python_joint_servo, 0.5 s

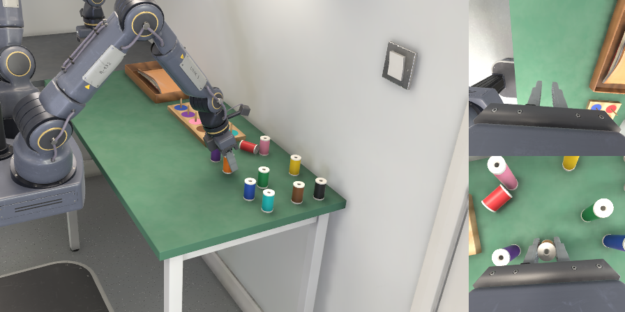R joints -7 40 -14 102 -34 18 29, 551 -236 809, 37 -3 -93, -8 -100 0, 28. L joints 13 5 -4 114 -22 58 -96, 351 349 933, 0 0 -100, 100 0 0, 20. Torso joints 457. Base. Camera -162 -1472 1617, 44 76 -48, 88 -48 6
right.servo_j([-0.125, 0.699, -0.250, 1.785, -0.599, 0.315, 0.514])
right.gripper.move(0.028)
left.servo_j([0.233, 0.080, -0.066, 1.983, -0.389, 1.006, -1.673])
left.gripper.move(0.020)
torso.move(0.457)
base.move(0.000, 0.000, 0.000)

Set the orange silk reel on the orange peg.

right.servo_j([-0.122, 0.689, -0.244, 1.783, -0.596, 0.327, 0.507])
right.gripper.move(0.023)
